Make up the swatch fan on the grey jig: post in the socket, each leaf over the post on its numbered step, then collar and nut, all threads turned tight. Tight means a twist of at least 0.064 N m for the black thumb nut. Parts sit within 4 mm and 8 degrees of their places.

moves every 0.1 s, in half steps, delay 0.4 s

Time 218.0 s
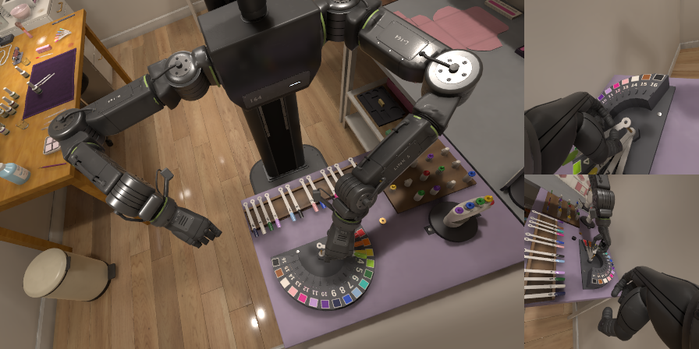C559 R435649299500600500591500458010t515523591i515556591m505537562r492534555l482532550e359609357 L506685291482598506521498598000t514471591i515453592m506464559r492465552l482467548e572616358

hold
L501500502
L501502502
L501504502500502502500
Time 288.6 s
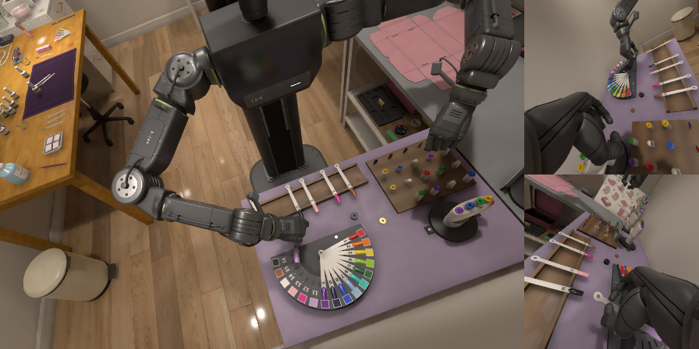C559 R488683304499599517600502492000t514529591i515547592m505536558r492534552l482533547e397633324 L572650344500600500559500581006t514475591i515447592m506464563r492466555l482467550e604608434

R517518473
R504516491
hold
hold
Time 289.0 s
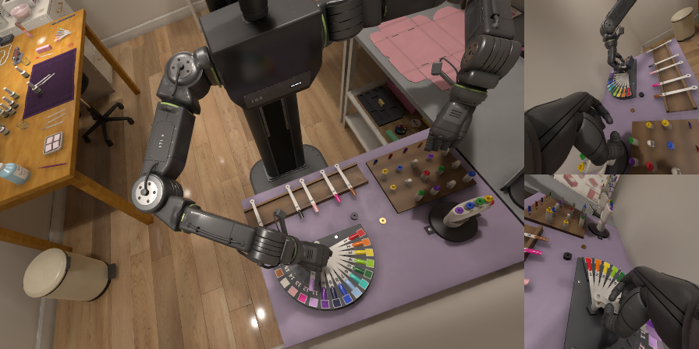C559 R499684290502599517596502474000t514529591i515547592m505536558r492534552l482533547e407633320 L572650344500600500559500581006t514475591i515447592m506464563r492466555l482467550e604608434

hold
R498500501
hold
hold
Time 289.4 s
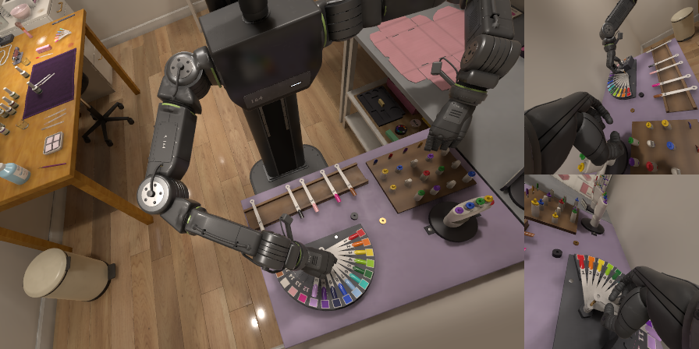C559 R500686287503599515596502471000t514529591i515547592m505536558r492534552l482533547e410634319 L572650344500600500559500581006t514475591i515447592m506464563r492466555l482467550e604608434

R498500501
R496502499500500498500
R496504499
R498506501
R498506501
R498506501
R498504501
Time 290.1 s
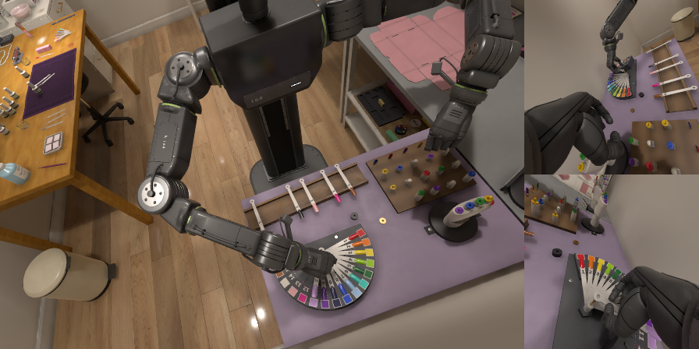C559 R500687287503599515596501471000t514529591i515547592m505536558r492534552l482533547e410634319 L572650344500600500559500581006t514475591i515447592m506464563r492466555l482467550e604608434

hold
hold
hold
R498504501
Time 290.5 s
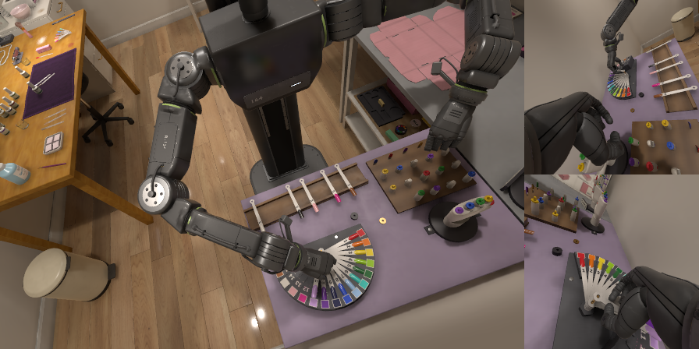C559 R500688287504599516596501471000t514529591i515547592m505536558r492534552l482533547e410635319 L572650344500600500559500581006t514475591i515447592m506464563r492466555l482467550e604608434

R498512501500498498500
R498518501
R500518502
R500514502502500500500
R498510501
R498506501
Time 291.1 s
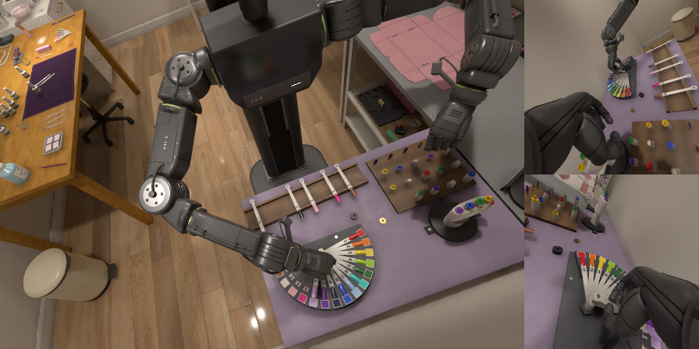C559 R500690287504599516596501471000t514529591i515547592m505536558r492534552l482533547e410636320 L572650344500600500559500581006t514475591i515447592m506464563r492466555l482467550e604608434

R498504501502500499500
R500502502
hold
hold
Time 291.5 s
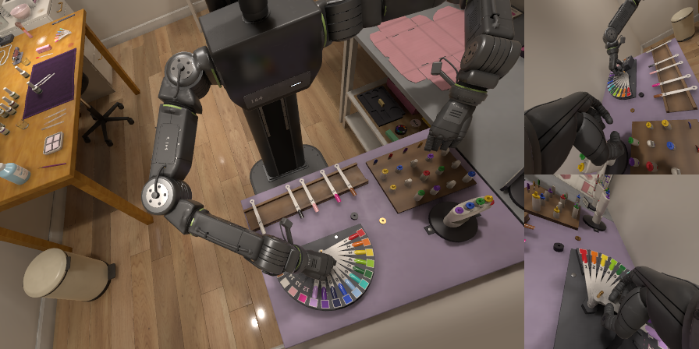C559 R500692287504599517596501471000t514529591i515547592m505536558r492534552l482533547e411637320 L572650344500600500559500581006t514475591i515447592m506464563r492466555l482467550e604608434

hold
R498500501t500501499i500499499
Rt501500500i500499500
Rt500499500i500501500
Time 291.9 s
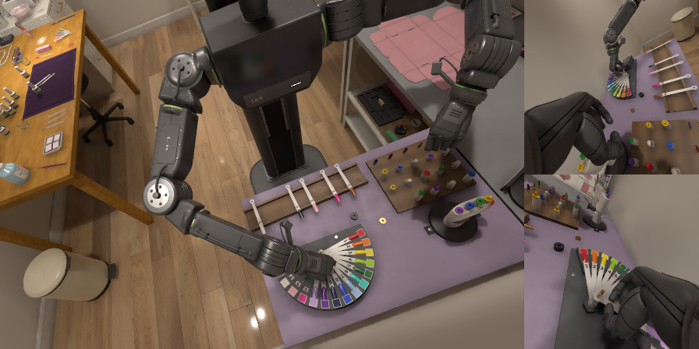C559 R500693287505598518596501471000t514529591i515547592m505536558r492534552l482533547e411638320 L572650344500600500559500581006t514475591i515447592m506464563r492466555l482467550e604608434

Rt500498500i500502500
Rt500497500i500504500
Rt500497500i499505500m500500502r500500502l500500501
hold
Rr500499502l501499502
